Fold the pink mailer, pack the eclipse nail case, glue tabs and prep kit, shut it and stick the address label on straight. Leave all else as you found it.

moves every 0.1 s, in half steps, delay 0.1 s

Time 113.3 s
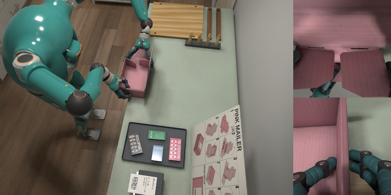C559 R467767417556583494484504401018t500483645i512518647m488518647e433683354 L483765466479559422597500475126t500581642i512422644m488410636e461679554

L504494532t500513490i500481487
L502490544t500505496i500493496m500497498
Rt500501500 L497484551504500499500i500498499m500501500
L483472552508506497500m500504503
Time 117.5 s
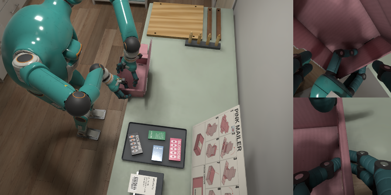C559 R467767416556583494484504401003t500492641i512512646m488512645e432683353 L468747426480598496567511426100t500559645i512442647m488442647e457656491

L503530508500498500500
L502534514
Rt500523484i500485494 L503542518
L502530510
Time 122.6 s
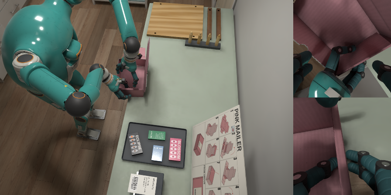C559 R467767416556583494484504401011t500487643i512513646m488515646e432683353 L468743425480598496567511427100t500559645i512442647m488442647e456654491

hold
Rt500506498
Ri500496500
Rt500507498
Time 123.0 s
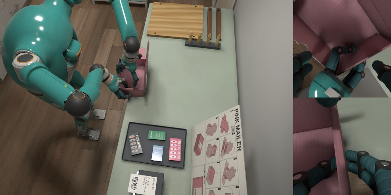C559 R467767416556583494484504401009t500487644i512512646m488514646e432683353 L468743425480598496567511427100t500559645i512442647m488442647e456654491

Rm500495498
Rt500508497i500496499m500494498
hold
Ri500496499
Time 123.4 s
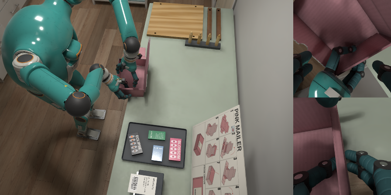C559 R467767416556583494484504401008t500488644i512512646m488514646e432683353 L468743425480598496567511427100t500559645i512442647m488442647e456654491

hold
hold
R502500500500504500500t500512494i500493497m500491497
R504500499500506500500t500513494i500492497m500490497 L500502500
R506500501500508500500
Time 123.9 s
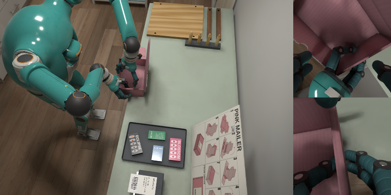C559 R467767415555583493482504402005t500489643i512510646m488513646e433683354 L468743425480598496567511427100t500559645i512442647m488442647e456654491

R506500501500508500500 L500504500
R506500499500508500500t500512494 L500502500500498500500
R506500499500508500500 L500502500
R506498499500506500500 L500502500
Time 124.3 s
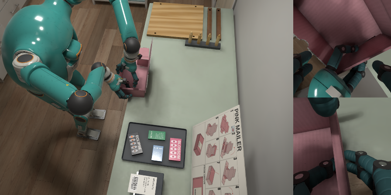C559 R469768415555583489476503403005t500490643i512510646m488513646e434684355 L468744425480598496568511427100t500559645i512442647m488442647e456654491

R504500499500506500500
R502500500
hold
hold
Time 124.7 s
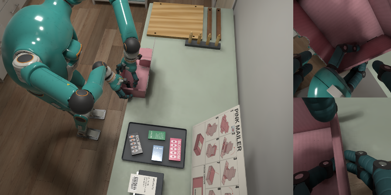C559 R469768415554583488474503404005t500490643i512510646m488513646e435684356 L468744425480598496568511427100t500559645i512442647m488442647e456654491

L500514498500498500500
L500528498500496500500
L500530498500496500500
L498524500
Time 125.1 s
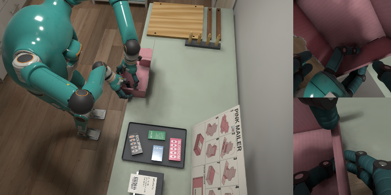C559 R469768415554583488474503404005t500490643i512510646m488513646e435684356 L468749425480598496570511429100t500559645i512442647m488442647e457657490

L498514502
hold
Rt500513493
hold
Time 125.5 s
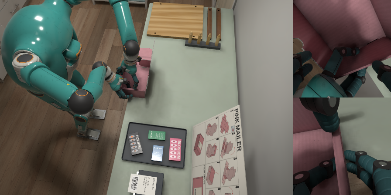C559 R469768415554583488474503404005t500490643i512510646m488513646e435684356 L468749424482598494570509429099t500559645i512442647m488442647e457656490

L500512502t500501501
L501520504
L499528506
hold
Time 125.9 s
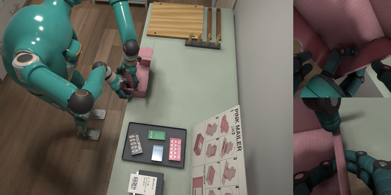C559 R469768415555583488474503404005t500490643i512511646m488513646e434684356 L468749424483598492570507429099t500558645i512442647m488442647e457656491

R502498500 L499528508t500503501
hold
hold
L500536510
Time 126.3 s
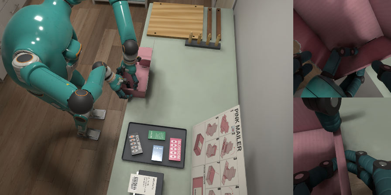C559 R469768415555583488474503404005t500490643i512511646m488513646e434684356 L468749424484598491570505428099t500558646i512442647m488442647e457656491

L500542512
L500542512t500503500
L502542512
hold
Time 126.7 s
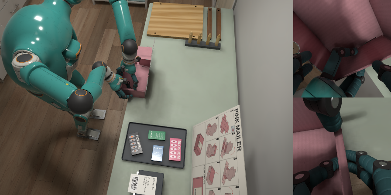C559 R469768415555583488474503404005t500491643i512511646m488513646e434684356 L468750424485598489569502428100t500559645i512442647m488442647e457655492

hold
L502538514
L503538516
L503538516t500502502
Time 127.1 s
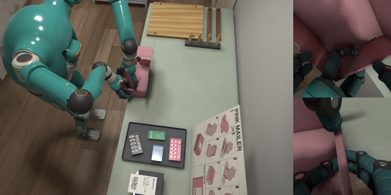C559 R469768415555583488474503404005t500491643i512511646m488513646e434684356 L468750425485598489569502428100t500559645i512442647m488442647e457655493

hold
L504538513t500502502
hold
hold
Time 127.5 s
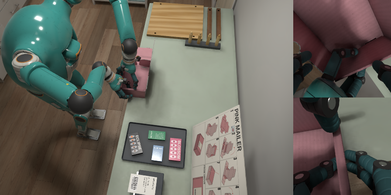C559 R469768415555583488474503404005t500491643i512511646m488513646e435684356 L468750425485598489569502428100t500559646i512442647m488442647e457655493

Rt500510495i500494498m500493498
Rt500503498i500498499m500498499
Rt500499500i500501500m500501500
Rt500498500i500502500m500502500
Rt500497500i500503500m500503500
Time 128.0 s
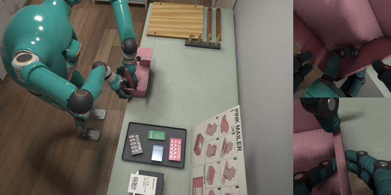C559 R469767415555583488474503404008t500489643i512513647m488515647e434684356 L468750425485598489569502428100t500559646i512442647m488442647e457655493

Rt500496500i500504500m500504500
Rt500493501i500506500m500504500
Rt500492502
Rt500492502i500504500
